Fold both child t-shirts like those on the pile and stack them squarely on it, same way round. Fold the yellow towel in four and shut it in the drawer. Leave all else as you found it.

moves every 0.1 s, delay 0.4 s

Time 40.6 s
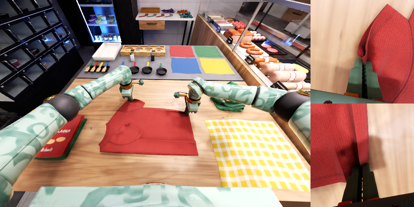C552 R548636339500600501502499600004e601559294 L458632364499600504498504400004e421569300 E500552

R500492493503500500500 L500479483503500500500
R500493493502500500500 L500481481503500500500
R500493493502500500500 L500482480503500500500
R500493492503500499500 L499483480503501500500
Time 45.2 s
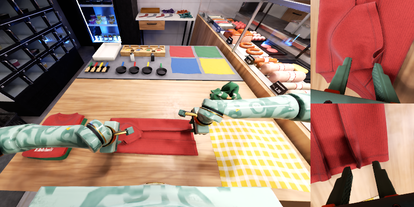C552 R547626310500599516501484599037e615550285 L456622299500594533498533406035e383572274 E500552

R489487495499510500500 L489492509490506500500
R494494498500506500500 L494497505494504500500
L498499501
hold
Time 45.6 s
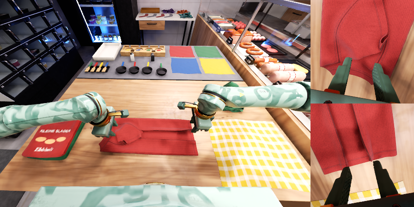C552 R544615305500600502508498600037e613545288 L450614304500599510494510401035e381561277 E500552

hold
L500500500
B501506503
B502516508
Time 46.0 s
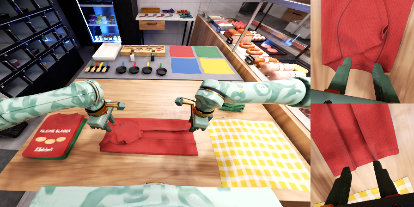C552 R541611304500600501517499598037e611544290 L447612306500600500488500401035e380559278 E500552

B503526513
B503536518
B504544522
R499499499 B505550525
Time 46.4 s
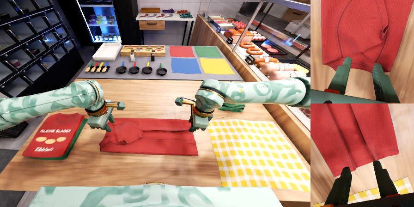C552 R541612304500600501517499599037e610544290 L447612307500600500488500401035e379559278 E500552

B505555527
B505557528
B505557528
B505556528
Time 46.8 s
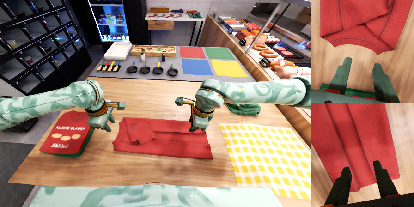C552 R541612304500600501517499599037e611544290 L447612307500600501488501401035e380559278 E500552

B504551525
B504545523
B503536519
B503528514
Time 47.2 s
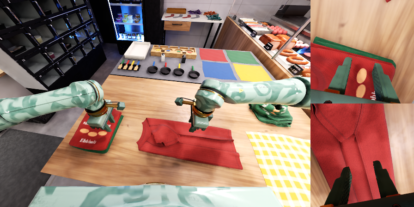C552 R541611304500600501517499599037e611544290 L447612307500600501488501401035e380559278 E500552

B502517508
B501507503
hold
hold
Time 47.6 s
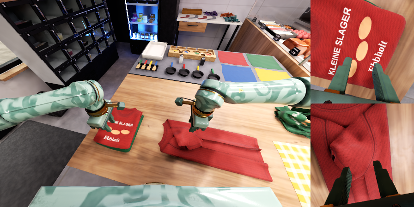C552 R541611304500600501517499599037e611544290 L447612307501600500488501401035e381559278 E500552

hold
hold
hold
hold
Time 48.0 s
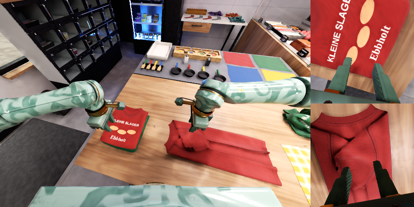C552 R541611304500600501517499599037e611544290 L447612307500600501488501401035e380559278 E500552

R500500497500503500500 L507500502500504500500
R498500495500507500500 L515500506500508500500
R498500493500512500500 L523500510500512500500
R497500490500515500500 L529500512500515500500
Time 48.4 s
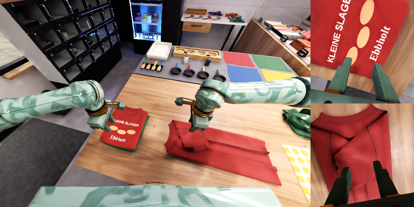C552 R541611304500600501517499599037e611544290 L447612307500600500488501401035e380559278 E500552

R496501489500516500500 L531500512500517500500
R496501490500516500500 L530500512500517500503
R496502491500516500500 L529501512501516499500
R496502491500516501500 L529501511501516499500
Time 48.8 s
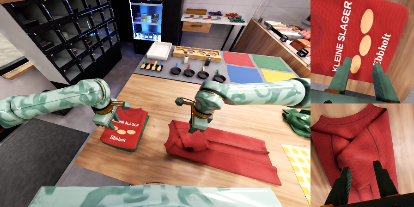C552 R540611302500600501527499596037e611545290 L453612309500600500477500403035e385561283 E500552

R495502491500515501500 L529501510501517500500
R495503491499515500503 L529501509500517500500
R495503491499516500500 L528501509500517499500
R495503492500516500500 L526502508501517499500e526509507
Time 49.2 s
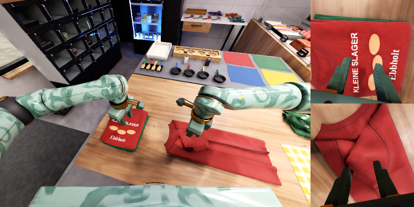C552 R539612298501600501551499586037e610548290 L467612315500600500453500412038e398563292 E500552

R495503492500516500500 L526502507501517500500e526510506
R495503492500516500500 L525501506500516500503
R495503493500516500500 L524501505500516499500
R494503493500515500500 L524502504501517499500
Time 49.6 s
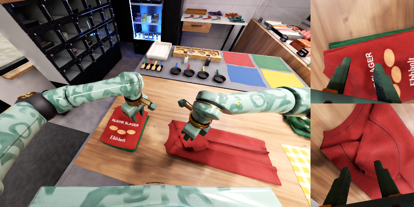C552 R536613294500600500570500571040e608552290 L480613319500600499431499427038e410565298 E500552

R493504492500516500500 L526503503501517499500
R492505492500517500500 L529504503501517499500
R491507493500516500500 L530506503501516500500
R490508493500516500500 L530508503501516500500
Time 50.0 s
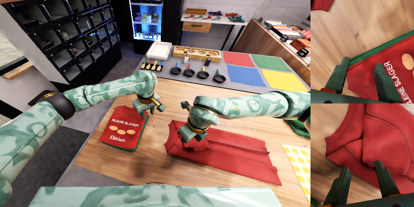C552 R534615291500600500586500552040e606556291 L491614322500600499415499447041e422568301 E500552

R489509493500517500500 L530510502500517499500
R487510493500516501500e488511503 L529511502500517499500
R486511494500516500500e486507505 L528513501501516499500
R486512495500517500500e484505506 L527514501501516499500
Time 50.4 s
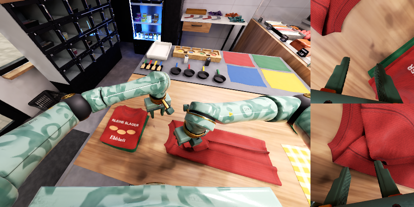C552 R531617288500600500596500528040e603561292 L504616324499600500404499471041e435570302 E500552

R485513495500517500500e484506506 L525514499501517499500
R485512496500516500500e484506506 L523514498501516499500
R487510498500513501500e487505504 L519512498501513500500
R491507498500509501500e492504502 L513509498501509500500
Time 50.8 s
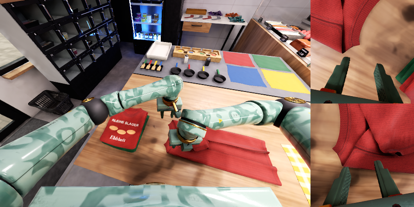C552 R525622285500600500600500503040e597566294 L516621325500600499400500497041e449574299 E500552

R496503499500505500500 L506505498501505499500
hold
hold
hold
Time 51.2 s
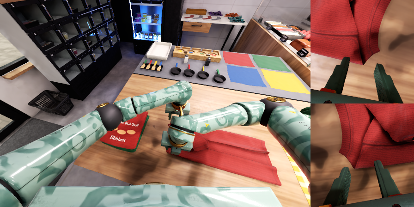C552 R519628284500600500598500479040e590568296 L527627324499600499402499521041e460576296 E500552

R501507499e501499500 L500506500
R502515498e501499500 L499513499
R503517498e501501499 L499516498
R502516499e501502499 L499514499500499500500
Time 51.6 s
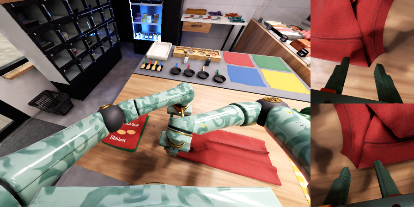C552 R518629283500600500597500475040e589569296 L528629324500600500403500525041e462576295 E500552

R501510499e501501500 L499508499
R501502499501499501500
L499500500500500500497
R500500500500500500500 L500500500500500500508
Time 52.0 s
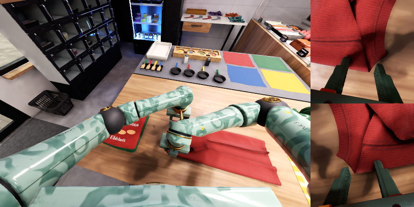C552 R519634283500600500597500475040e589569296 L528634324500600500403500525041e462578294 E500552

hold
hold
hold
hold
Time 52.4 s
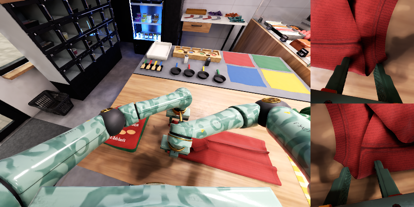C552 R519636283499600501597501476040e590569296 L528635324500600500403500524038e462579293 E500552

L500501499
R500501500 L500502499
R500502500 L500502500
R500503499500500500490 L500502500500500500492
R500503499500500500490
R501502500500500500496 L500503499500500501494
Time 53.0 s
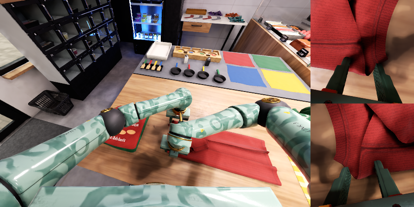C552 R519636283500600500597500475040e590569296 L528636324500600500403500524039e462579293 E500552

R501502500
R502502500500500500490 L501503499500500501492
hold
R502502500501500501496 L501502500500500500493
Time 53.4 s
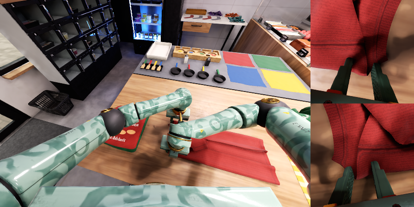C552 R519637283500600500597500476026e589570296 L528636324501600500403501524026e462579293 E500552

hold
R502503499500500500493 L501503499499500501494
R502503499500500500495 L502503499
R502502500500500500495 L502503499500500500500
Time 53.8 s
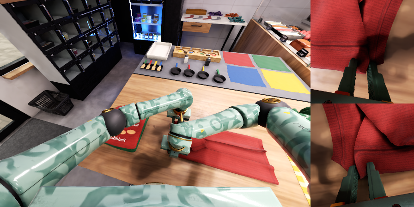C552 R520637283500600500597500476013e590569296 L529636323500600500403500524013e463579293 E500552

R503502499 L502502499
hold
R502503499 L502503499
hold
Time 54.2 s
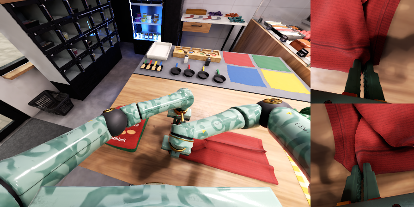C552 R521637283500600501597500476006e591569296 L530636323500600500403500524007e464579293 E500552

hold
hold
R502497499499500499500 L501497499500500499500
R503490499499500498500 L503491499499501498500
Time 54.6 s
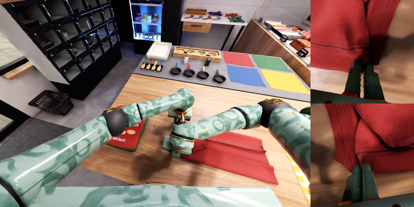C552 R521637283500600501597500476003e591569295 L530636323500600500403500524007e464579293 E500552

R502481499499500496500 L505484499499501496500
R501475499498500495500 L506477498499500495500
R502472499498500495500 L505474498498500495500
R504472499498500495500 L504473499498500495500
R504473499499500495500 L504473500499500496500
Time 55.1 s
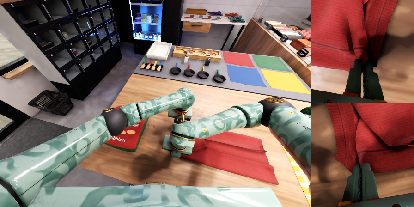C552 R522635282501600500597499475003e591568296 L530634323501600499403502525006e463578293 E500552

R503473499499500495500 L503472500499499496500
R503473499498499495500 L503472500499499495500
R504472499498499495500 L503473500499500495500
R504473499499499495500 L502473500499500496500
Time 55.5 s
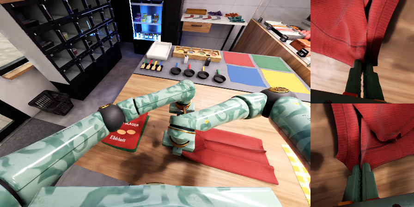C552 R523623282508600497597491475003e588560300 L533623322509600497404510525006e461576296 E500552

R503473500499499496500 L502472500498499496500
R502472500499500496500 L502472500498499496500
R502472500499500496500 L502472501499499497500
R502473500499499496500 L501472501500499497500
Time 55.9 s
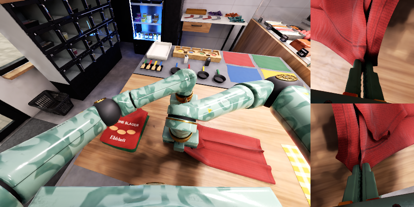C552 R525611282516599496596484476003e586552303 L534611322516599496404517524006e459571299 E500552

R503473500499499497500 L501472501499499497500
R503472500499499497500 L501473501499499497500
R502472500499499497500 L501473501499499497500
R501473500499499498500 L500472501
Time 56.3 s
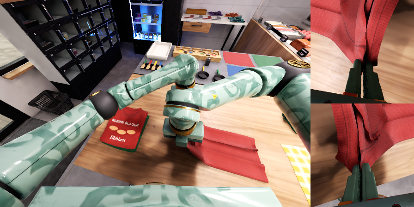C552 R526599282522597495595478477003e583543305 L535599323522597495405522522006e458566301 E500552

R501474500499499498500 L500473501500499498500
R502478500499499498500 L500479501
R501484500 L500484501500499499500
R500492500 L500492500
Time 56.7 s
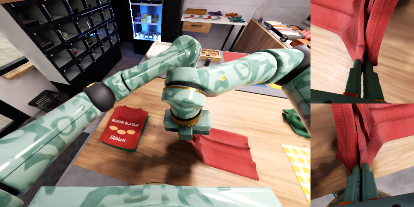C552 R527586282526596494594473479003e582533306 L535586323526596494406527521006e456559304 E500552

hold
hold
L500499500
hold
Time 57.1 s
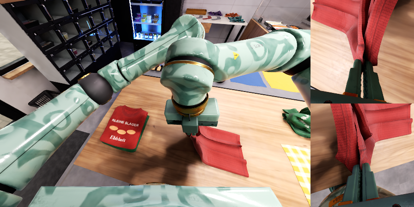C552 R528577283528596494594471481003e582526305 L535577324528596494406529519006e456553306 E500552

hold
R500501499
hold
hold
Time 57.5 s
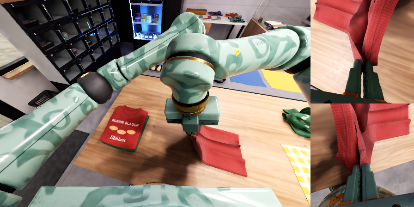C552 R528576283528596494594471481003e582526305 L535576324529596494406529519006e456552306 E500552

hold
hold
hold
hold
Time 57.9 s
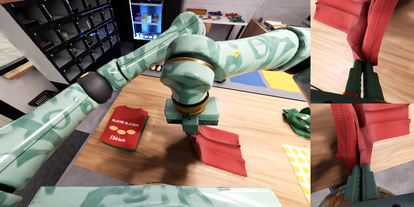C552 R528577283528596494594471481003e582526305 L535576324529596494406529519006e456552306 E500552

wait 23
R500492499500499499500 L500493500
R500484500500498499500 L499485501500499499500
R500476501500498499500 L498477502500497499500
R501471501501497499500 L498471503500497499500
R502468502500496499500 L498468504500496499500e502479502
R503468503500496499500 L497469504500496500500
R503468503500495499500 L497469505500495500500
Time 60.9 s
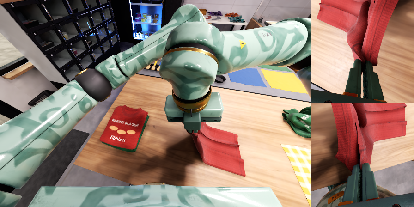C552 R528572283529595494594470482003e582523304 L535572324529595494406530518006e456550306 E500552

R504468504500494499500 L496468506500495499500
R505469504500494499500 L496468506500494499500
R505469505500494499500 L495468507500493500500
R505469505500493499500 L495469507500493500500
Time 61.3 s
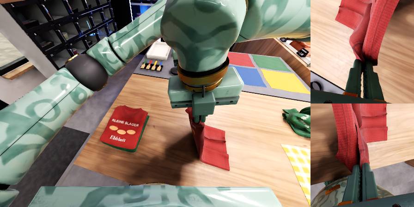C552 R529558285530595497594469488003e582512301 L534558326530595496406531512006e456541307 E500552

R505469506500493499500 L495469507500493499500
R505469506500493499500 L494469507500493499500
R505469506500492499500e504472475 L493469507501492500500
R505468508500491499500e503472473 L493468507501491500500
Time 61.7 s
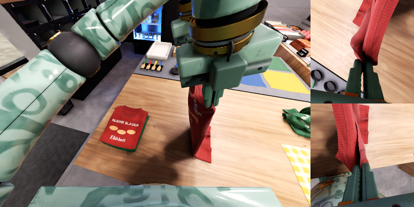C552 R531544287532595499595468497003e585500294 L532544329531595499405531503006e456529307 E500552

R505469508501490500500e502476474 L493469507500491499500
R506470509501490499500 L492470509500490499500
R506471511500489499500 L490471509501489500500
R505475511500488499500 L489475508501489499500
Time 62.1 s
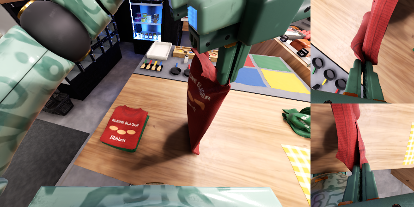C552 R533530290532595503594467508003e587488285 L529530332532595503406532492006e456518305 E500552

R505479512501488498500 L489479508501488499500
R502485514502488497500 L486485509501488498500
R499490514502488497500 L483490509501488498500
R494492515501488496500 L479493509501488497500
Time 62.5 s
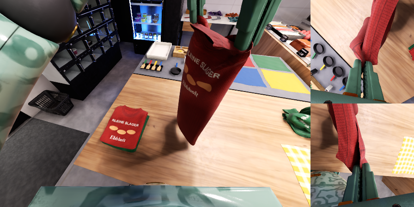C552 R535517295532594508592467523003e587478274 L526517336532594508408533477006e456508301 E500552

R491492517502488496500 L476493509502488496500
R487494517503489496500 L472494509502489496500
R484495517503489496500 L471494509503490497500
R482495518503489496500e481500508 L470495510503489497500
